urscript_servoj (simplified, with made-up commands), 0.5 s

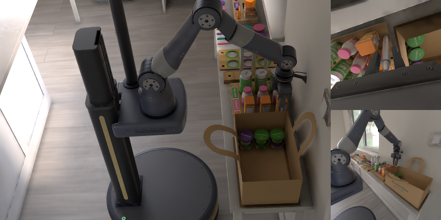R joints 7 43 77 0 60 -7, 556 -61 159, -1 0 -100, 0 -100 0, 30. Torso joints 497. Base. Camera 257 -1338 1468, -9 69 -72, 99 2 -11
servoj([0.1218, 0.7442, 1.3525, -0.0029, 1.0511, -0.1172])
rq_move(185)
set_torso([0.497])
set_base([0.000, 0.000, 0.0000])

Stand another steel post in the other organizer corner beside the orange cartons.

servoj([0.1168, 0.6869, 1.3214, -0.0027, 1.1394, -0.1126])
